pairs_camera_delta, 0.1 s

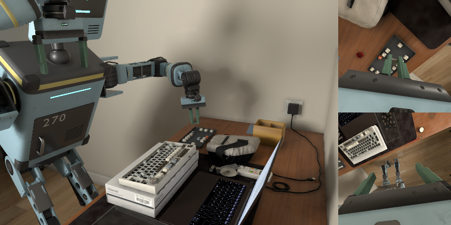R -278 -125 735, 3 95 31, -61 26 -75, 110. L 124 42 1306, 12 95 28, -99 11 6, 16. Base. Camera 1319, -2 -95 -31

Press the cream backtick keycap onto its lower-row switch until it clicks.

R: position x=+0 y=+0 z=+0 | L: position x=-14 y=+2 z=-43 rotation rx=+3.4 ry=+17.5 rz=+9.1 grip=-2 | base forward=+0 left=+0 turn_left=+0.0
